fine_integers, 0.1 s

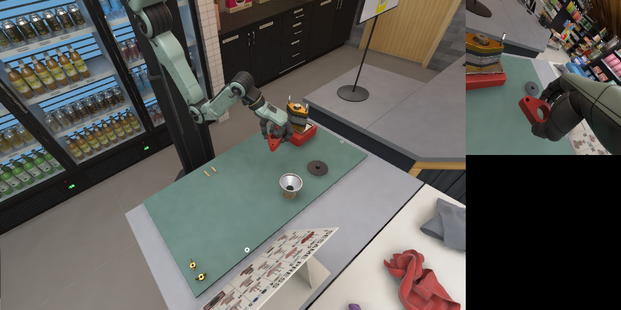R 504 350 1039, 6 -4 -100, 50 86 0, 49, tips 20 21 149, 31 89 150, 8 90 150, -14 51 68. Base. Camera 1157 55 1685, -68 12 -72, 27 96 -10
50400,35005,103865,8032,29648,-342,4904,1950,2145,14870,3067,8947,14968,773,8970,14954,-1353,5078,6787,0,0,0

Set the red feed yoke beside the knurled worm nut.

47629,38023,106654,5641,30254,-232,3410,2258,6220,13652,2863,6899,14487,714,6923,14275,-1351,5082,6779,3,0,-3
